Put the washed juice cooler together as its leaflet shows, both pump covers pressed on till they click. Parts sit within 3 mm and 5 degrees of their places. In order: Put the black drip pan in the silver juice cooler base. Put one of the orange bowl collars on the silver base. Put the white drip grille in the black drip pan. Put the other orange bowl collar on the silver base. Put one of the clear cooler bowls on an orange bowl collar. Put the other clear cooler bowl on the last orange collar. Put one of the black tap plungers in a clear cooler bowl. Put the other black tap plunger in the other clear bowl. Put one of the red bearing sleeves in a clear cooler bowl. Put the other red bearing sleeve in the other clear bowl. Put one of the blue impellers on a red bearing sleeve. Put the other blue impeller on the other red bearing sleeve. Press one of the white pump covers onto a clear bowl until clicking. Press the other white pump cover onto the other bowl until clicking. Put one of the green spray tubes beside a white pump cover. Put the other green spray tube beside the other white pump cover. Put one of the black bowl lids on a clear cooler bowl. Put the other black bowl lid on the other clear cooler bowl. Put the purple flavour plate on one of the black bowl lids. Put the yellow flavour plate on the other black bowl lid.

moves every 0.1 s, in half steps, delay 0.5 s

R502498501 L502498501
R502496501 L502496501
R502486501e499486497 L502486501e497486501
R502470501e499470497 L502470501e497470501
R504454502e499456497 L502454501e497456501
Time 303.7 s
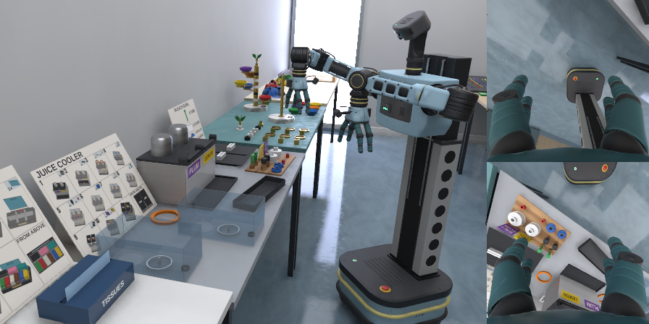C519 R561594697500600500532500405112t519434631i519566631m481566631r481434631e593550766 L601605606500600500468500595112t519566631i519434631m481434631r481566631e665562565

R504440502e499450497 L504440502e497450501
R504438502e499448497 L504438502e497446501
R502440501e499446497 L502440501e497446501
R502446501e499446497 L502446501e497446501
R502444501e499446497 L502444501e497446501
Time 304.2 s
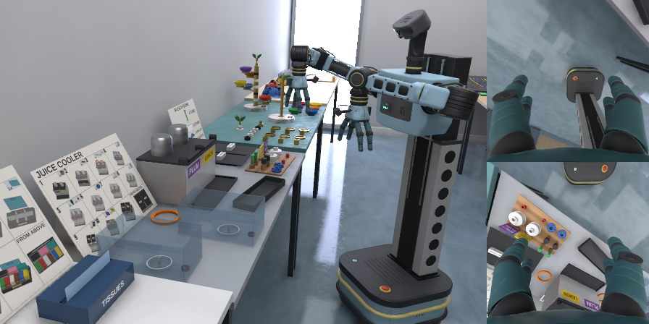C519 R561592697500600500532500405112t519434631i519566631m481566631r481434631e593548766 L600603606500600500468500595112t519566631i519434631m481434631r481566631e665559565

R502446501e499448497 L502446501e497446501
R502448501e499448497 L502448501e497448501
R502450501e499450497 L502448501e497450501
R502450501e499450497 L502450501e497452501
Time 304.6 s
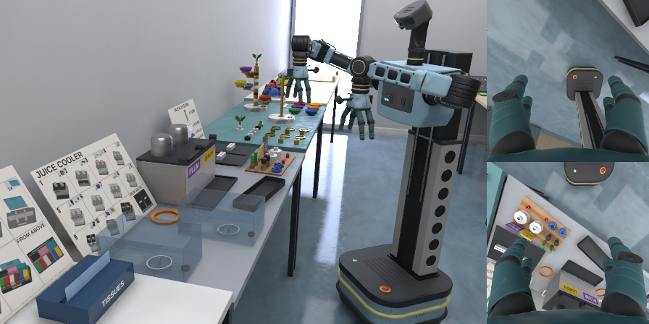C519 R562581697500600500532500405112t519434631i519566631m481566631r481434631e593539766 L601593606500600500468500595112t519566631i519434631m481434631r481566631e665550565

R502450501e499452497 L502450501e497452501
R502450501e499452497 L502452501e497452501
R502458501e498456499 L504458502e498454499
R502470501e498462499 L504470502e498462499
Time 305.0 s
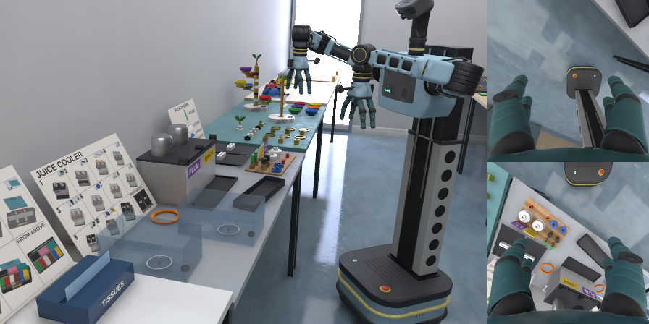C519 R561572697500600500532500405112t519434631i519566631m481566631r481434631e593530766 L601583606500600500468500595112t519566631i519434631m481434631r481566631e665541566

hold
L502494501
hold
hold
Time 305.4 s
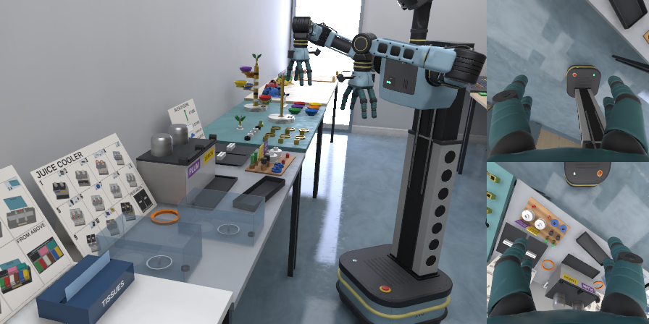C519 R561563697500600500532500405112t519434631i519566631m481566631r481434631e593521765 L600575606500600500468500595112t519566631i519434631m481434631r481566631e665532566

hold
hold
R504498502 B503500501
B508499502
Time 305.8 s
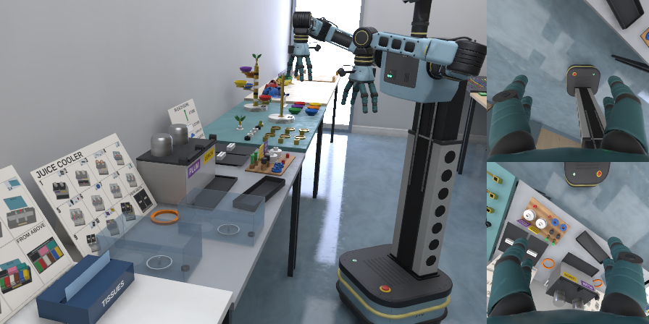C519 R561560697500600500532500405112t519434631i519566631m481566631r481434631e593516766 L601571606500600500468500595112t519566631i519434631m481434631r481566631e665528565

B515499504
B522499506
B529499508
B535498510
B541498511
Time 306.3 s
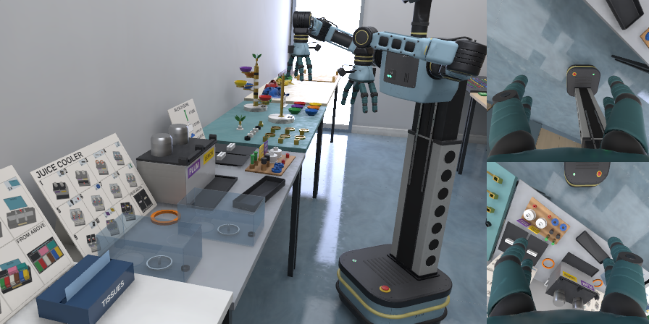C519 R561559696500600500532500405112t519434631i519566631m481566631r481434631e592516765 L600571606500600500468500595112t519566631i519434631m481434631r481566631e664528565

B545497512
B549497513
B552497515
B554498515
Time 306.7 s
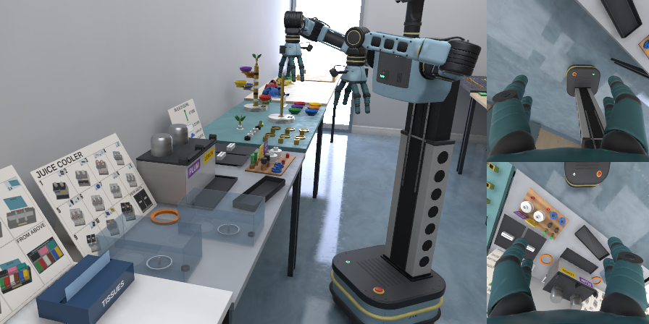C519 R551560691500600500534500406112t519434631i519566631m481566631r481434631e582516761 L592571601500600500466500594112t519566631i519434631m481434631r481566631e658528563

B556498515
B557497516
B556497516
B555497515
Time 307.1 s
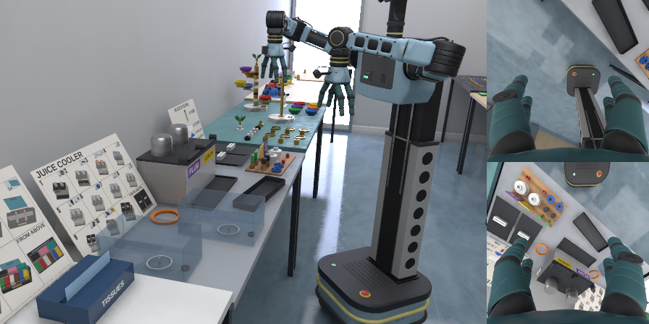C519 R531560680500600500537500407112t519434631i519566631m481566631r481434631e562516752 L576571592500600500462500593112t519566631i519434631m481434631r481566631e644528556

B553497514
B549497514
B545498513
B541498511
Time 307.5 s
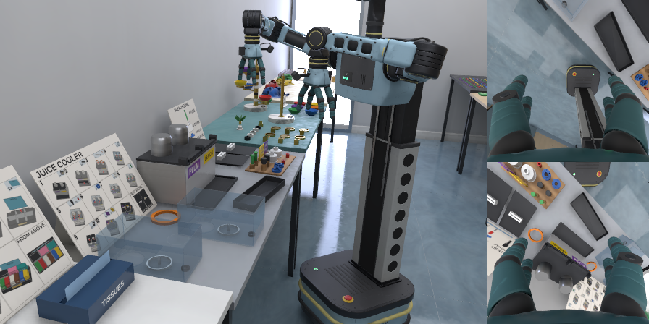C519 R508560666500600500542500409112t519434631i519566631m481566631r481434631e536516740 L557571580500600500458500591112t519566631i519434631m481434631r481566631e627528548

B536498510
B530498508
B524499507
B518499505
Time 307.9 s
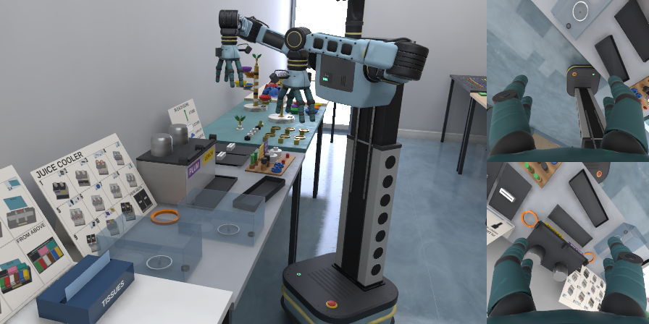C519 R488560652500600500546500411112t519434631i519566631m481566631r481434631e512516727 L540571568500600500454500589112t519566631i519434631m481434631r481566631e612528539

B510499503
hold
hold
hold
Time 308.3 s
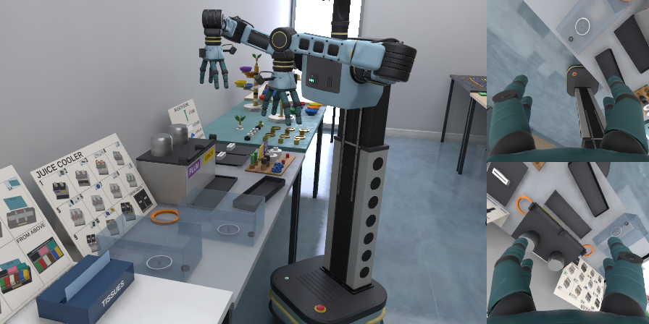C519 R475560642500600500548500412112t519434631i519566631m481566631r481434631e495516717 L530571560500600500452500588112t519566631i519434631m481434631r481566631e601528532

hold
hold
hold
hold
